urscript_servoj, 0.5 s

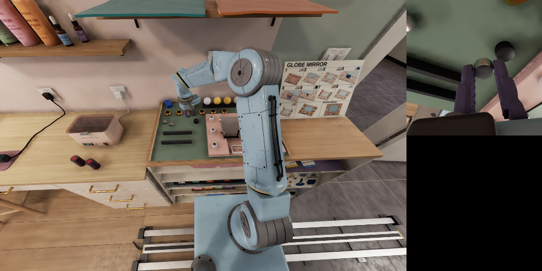R joints -6 37 31 91 -40 68 -12, 550 242 81, 1 1 -100, 61 -80 0, 21. Torso joints 436. Base. Camera 15 181 577, 62 -3 -78, -4 -100 0
servoj([-0.1067, 0.6427, 0.5432, 1.5871, -0.6948, 1.1824, -0.2154])
rq_move(181)
set_torso([0.436])
set_base([0.000, 0.000, 0.0000])

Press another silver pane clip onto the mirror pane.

servoj([0.0720, 0.5036, 0.4234, 1.7856, -0.5360, 1.0561, 0.0578])
rq_move(255)
set_base([0.000, 0.000, 0.0002])
